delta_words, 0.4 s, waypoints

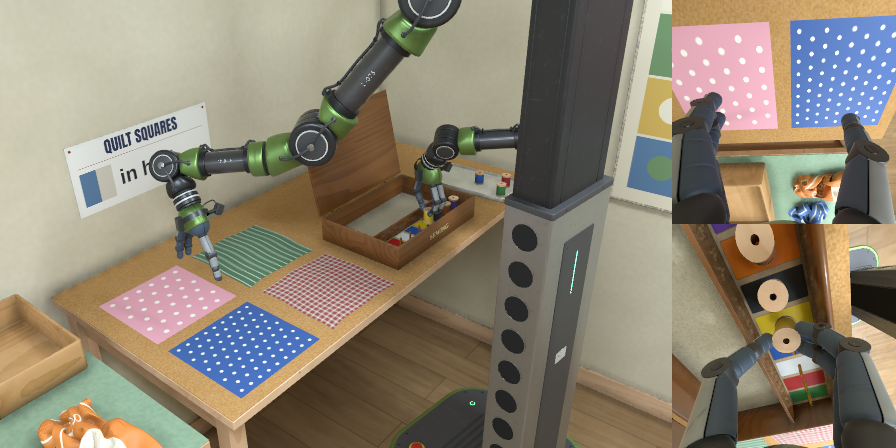R 240 884 1714, 2 100 -3, 60 -4 -80, 22, tips 0 -19 146, 12 21 147, -12 20 146. L -348 798 1307, 0 100 0, 67 0 -74, 126, tips 0 75 145, 12 -74 147, -12 -74 147. Base. Camera 965, -2 48 88, 100 4 0

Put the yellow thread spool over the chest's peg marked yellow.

R down 12 close 15t500510497i500491497m500493498 L right 0 tipaway 0
